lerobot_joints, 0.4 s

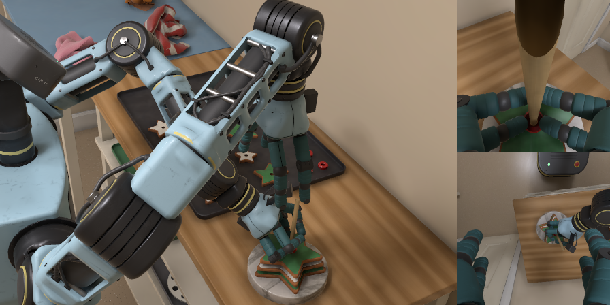R joints -17 145 50 74 141 -115 -60, 399 -259 369, 0 0 -100, 0 100 0, 112, tips 19 -66 131, 19 66 131, -19 66 131, -19 -66 131. L joints 123 -6 -119 93 -119 40 3, 523 -178 85, 67 -43 -61, -54 -84 0, 2, tips 19 11 107, 19 -8 105, -19 -14 109, -19 14 109. Torso joints 551. Base. Camera 73 -852 912, 31 73 -61, 93 -37 4
{"right_j1.pos": -17.0, "right_j2.pos": 145.3, "right_j3.pos": 49.6, "right_j4.pos": 74.5, "right_j5.pos": 140.5, "right_j6.pos": -115.3, "right_j7.pos": -60.1, "right_grip.pos": 100, "right_thumb_x.pos": 18.6, "right_thumb_y.pos": -65.8, "right_thumb_z.pos": 131.2, "right_index_x.pos": 18.6, "right_index_y.pos": 65.7, "right_index_z.pos": 131.2, "right_middle_x.pos": -18.6, "right_middle_y.pos": 65.7, "right_middle_z.pos": 131.2, "right_ring_x.pos": -18.6, "right_ring_y.pos": -65.7, "right_ring_z.pos": 131.2, "left_j1.pos": 122.9, "left_j2.pos": -5.9, "left_j3.pos": -119.3, "left_j4.pos": 92.9, "left_j5.pos": -118.8, "left_j6.pos": 40.2, "left_j7.pos": 2.6, "left_grip.pos": 2, "left_thumb_x.pos": 18.6, "left_thumb_y.pos": 10.5, "left_thumb_z.pos": 106.5, "left_index_x.pos": 18.6, "left_index_y.pos": -8.0, "left_index_z.pos": 105.4, "left_middle_x.pos": -18.6, "left_middle_y.pos": -13.8, "left_middle_z.pos": 108.7, "left_ring_x.pos": -18.6, "left_ring_y.pos": 13.8, "left_ring_z.pos": 109.0, "t1.pos": 551.4, "forward.pos": 0.0, "left.pos": 0.0, "turn_left.pos": 0.0}

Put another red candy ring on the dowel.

{"right_j1.pos": -17.0, "right_j2.pos": 145.3, "right_j3.pos": 49.6, "right_j4.pos": 74.4, "right_j5.pos": 140.5, "right_j6.pos": -115.4, "right_j7.pos": -60.2, "right_grip.pos": 100, "right_thumb_x.pos": 18.6, "right_thumb_y.pos": -65.8, "right_thumb_z.pos": 131.2, "right_index_x.pos": 18.6, "right_index_y.pos": 65.7, "right_index_z.pos": 131.2, "right_middle_x.pos": -18.6, "right_middle_y.pos": 65.7, "right_middle_z.pos": 131.2, "right_ring_x.pos": -18.6, "right_ring_y.pos": -65.7, "right_ring_z.pos": 131.2, "left_j1.pos": 122.4, "left_j2.pos": -6.2, "left_j3.pos": -119.7, "left_j4.pos": 92.8, "left_j5.pos": -119.6, "left_j6.pos": 40.2, "left_j7.pos": 3.4, "left_grip.pos": 2, "left_thumb_x.pos": 18.6, "left_thumb_y.pos": 11.0, "left_thumb_z.pos": 107.0, "left_index_x.pos": 18.6, "left_index_y.pos": -8.7, "left_index_z.pos": 105.3, "left_middle_x.pos": -18.6, "left_middle_y.pos": -8.1, "left_middle_z.pos": 105.0, "left_ring_x.pos": -18.6, "left_ring_y.pos": 8.0, "left_ring_z.pos": 105.2, "t1.pos": 551.2, "forward.pos": 0.0, "left.pos": 0.0, "turn_left.pos": 0.0}
